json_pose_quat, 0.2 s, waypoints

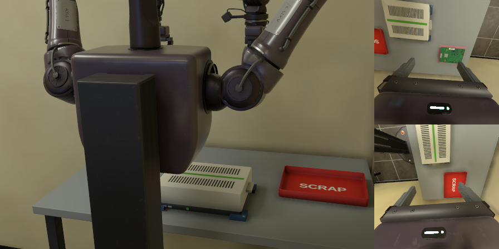R 385 -211 1290, 0 0 -100, 100 0 0, 110. L 488 150 1280, 0 0 -100, 0 100 0, 110. Base. Camera -855 -374 1503, 91 28 -30, 28 -96 -3
{"right": {"position": [0.385, -0.211, 1.290], "rotation": [0.001, -0.706, -0.708, 0.001], "gripper": 0.110}, "left": {"position": [0.488, 0.150, 1.280], "rotation": [0.002, 0.000, -1.000, -0.001], "gripper": 0.110}, "base": [0.000, 0.000, 0.000]}

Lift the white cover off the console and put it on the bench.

{"right": {"position": [0.384, -0.210, 1.257], "rotation": [0.003, -0.706, -0.709, 0.000], "gripper": 0.105}, "left": {"position": [0.477, 0.147, 1.245], "rotation": [0.001, -0.084, -0.996, -0.001], "gripper": 0.105}}
